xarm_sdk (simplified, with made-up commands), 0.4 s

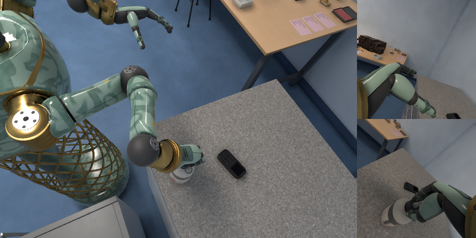R 354 -351 1004, 0 0 -100, 98 -22 0, 22, tips 13 21 104, 17 56 105, 3 55 105. L 399 -44 1130, 35 -86 -38, -93 -37 0, 81, tips 13 10 103, 18 -89 104, 3 -89 105. Camera 233 -466 1535, 26 39 -88, 91 -42 9
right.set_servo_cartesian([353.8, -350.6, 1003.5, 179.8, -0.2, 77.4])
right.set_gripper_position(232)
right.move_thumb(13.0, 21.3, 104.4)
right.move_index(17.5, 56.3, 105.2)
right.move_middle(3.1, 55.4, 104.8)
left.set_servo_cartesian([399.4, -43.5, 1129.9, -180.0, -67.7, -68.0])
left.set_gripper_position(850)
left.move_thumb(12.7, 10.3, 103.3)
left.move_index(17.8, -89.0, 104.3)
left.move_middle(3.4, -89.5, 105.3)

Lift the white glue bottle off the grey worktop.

right.set_servo_cartesian([354.2, -350.8, 1003.5, 179.7, -0.2, 122.2])
right.set_gripper_position(74)
right.move_thumb(15.0, 41.7, 97.7)
right.move_index(16.9, 42.2, 100.6)
right.move_middle(3.4, 50.1, 103.0)
left.set_servo_cartesian([399.3, -44.6, 1130.0, -179.9, -67.7, -68.1])
